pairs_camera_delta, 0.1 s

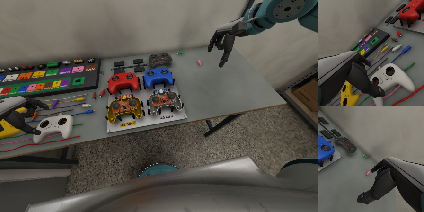R 222 -198 416, 0 51 86, -20 -84 50, 56, tips 15 -1 124, 15 95 126, 6 43 74. L -418 45 374, 0 51 86, 23 84 -49, 56, tips 15 2 125, 15 -95 126, 6 -43 74. Base. Camera 401, 0 -50 -86

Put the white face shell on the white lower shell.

R: position x=+24 y=-5 z=+2 rotation rx=+0.5 ry=+0.0 rz=+0.0 grip=+1 thumb thumb_x=+0 thumb_y=+0 thumb_z=+0 index index_x=+0 index_y=+0 index_z=+0 middle middle_x=+0 middle_y=+0 middle_z=+0 | L: position x=+0 y=+1 z=+1 rotation rx=+0.0 ry=+0.0 rz=+0.0 thumb thumb_x=+0 thumb_y=+0 thumb_z=-1 index index_x=+0 index_y=+0 index_z=+0 middle middle_x=+0 middle_y=+0 middle_z=+0
